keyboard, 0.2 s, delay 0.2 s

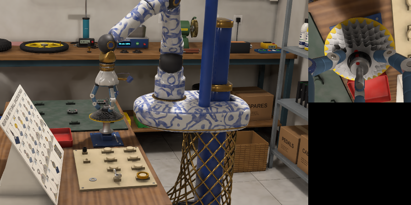R -166 553 1793, 0 100 0, -53 0 -85, 50, tips 0 -33 147, 29 17 147, -29 17 147. Base. Camera 689, 1 28 96, 100 -4 0

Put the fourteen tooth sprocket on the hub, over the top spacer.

> a1 r26 w1 z19 thumb 0 -2 0 index 2 1 0 middle -2 1 0
